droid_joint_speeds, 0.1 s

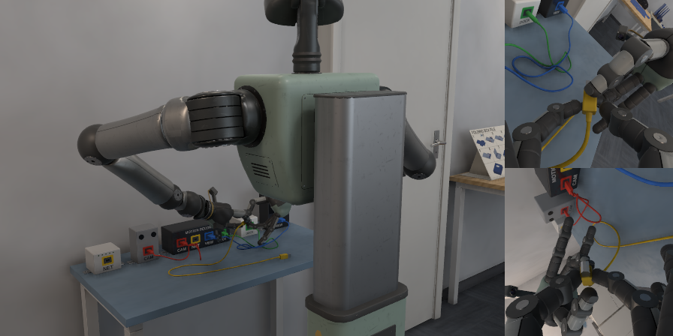R joints 5 58 -28 112 -36 8 -121, 486 -149 924, 38 80 -46, -47 -27 -84, 7, tips 0 -16 144, 23 81 144, 0 9 146, -23 77 145. L joints 80 26 -125 99 9 5 -164, 485 -121 922, 9 -89 -44, -78 -34 52, 18, tips 0 21 145, 23 -99 132, 0 -16 147, -23 -101 130. Torso joints 799. Base. Camera -818 795 1423, 79 -58 -20, -59 -80 -1

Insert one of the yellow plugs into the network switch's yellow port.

[0.00, 0.00, 0.00, 0.00, 0.00, 0.00, 0.00, 1.00, 0.000, 0.000, 0.000, 0.000, 0.000, 0.000, 0.000, 0.000, 0.000, 0.000, 0.000, 0.000, 0.00, 0.00, 0.00, 0.00, 0.00, 0.00, 0.00, 0.92, 0.000, -0.011, 0.000, 0.000, 0.000, 0.000, 0.000, 0.014, 0.000, 0.000, 0.000, 0.000, 0.000, 0.000, 0.000, 0.00]
